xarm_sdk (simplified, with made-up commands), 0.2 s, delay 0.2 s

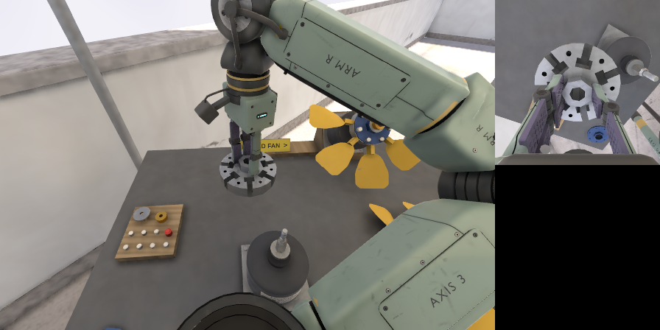R 541 -28 285, 0 0 -100, -91 -42 0, 36. Base. Camera 239 -6 557, 72 -5 -69, -7 -100 0
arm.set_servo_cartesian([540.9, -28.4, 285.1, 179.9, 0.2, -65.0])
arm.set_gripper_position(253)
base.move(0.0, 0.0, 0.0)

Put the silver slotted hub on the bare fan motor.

arm.set_servo_cartesian([500.2, -47.3, 293.3, 179.9, 0.3, -65.0])
arm.set_gripper_position(176)
